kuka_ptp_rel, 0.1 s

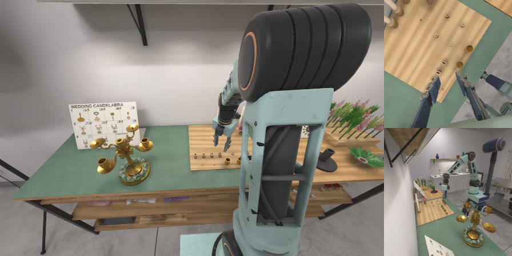R joints -12 17 -18 115 3 44 37, 469 -46 158, 8 -7 -99, -69 -72 -1, 48. Torso joints 391. Base. Camera 5 131 677, 77 -3 -64, -4 -100 0

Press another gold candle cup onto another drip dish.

PTP_REL {A1 1.82, A2 1.12, A3 0.02, A4 1.52, A5 0.81, A6 -2.72, A7 -2.17}
